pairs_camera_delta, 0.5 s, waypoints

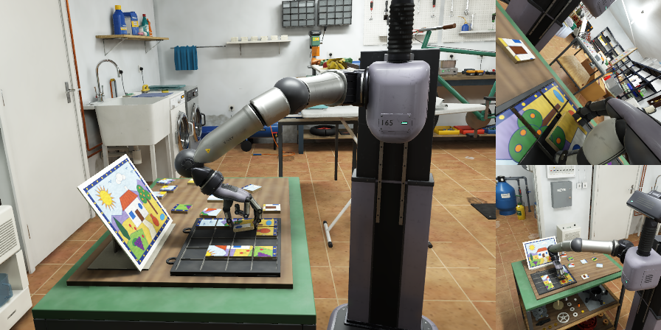R -10 143 1034, 19 95 25, 98 -16 -13, 46, tips 12 10 105, 21 68 106, 6 68 105, -9 36 46. Base. Camera 1266, -4 -96 -27

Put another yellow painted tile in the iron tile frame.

position x=+2 y=+14 z=+5 rotation rx=-0.3 ry=+0.1 rz=-0.5 grip=-15 thumb thumb_x=+1 thumb_y=+12 thumb_z=-1 index index_x=+0 index_y=-5 index_z=+0 middle middle_x=+0 middle_y=-7 middle_z=-1 ring ring_x=+0 ring_y=+0 ring_z=+0 | base forward=+0 left=+0 turn_left=+0.0
